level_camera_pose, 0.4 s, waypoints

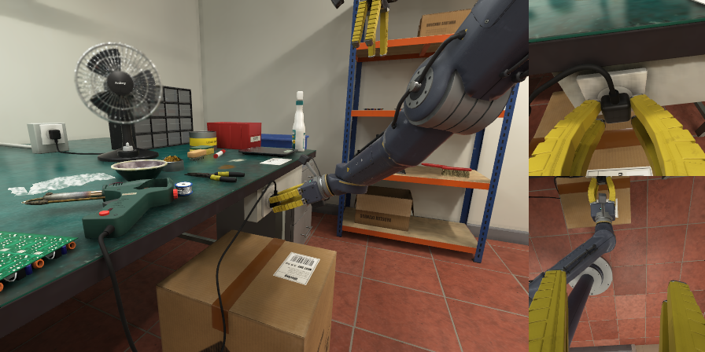R 265 -153 716, 0 100 0, 58 0 82, 110. L 39 264 774, -81 42 40, 44 0 90, 34. Camera 916, 0 23 97, 100 -1 0
R566462429500600500558500582110 L510566444419542540544500590034

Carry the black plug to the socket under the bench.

L506566445420543542546499589000
